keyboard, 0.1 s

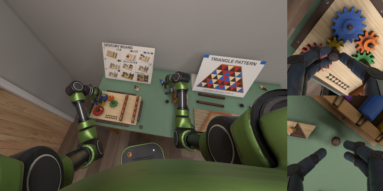R 194 773 484, 0 100 0, 54 0 -84, 31, tips 0 -24 145, 12 23 147, -12 23 146. L -324 760 372, 0 100 0, 88 0 47, 13, tips 0 15 144, 12 -16 146, -12 -14 146. Base. Camera 838, 0 88 48, 100 0 0

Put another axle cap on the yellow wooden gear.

R> x1 L> f2 j1 x13
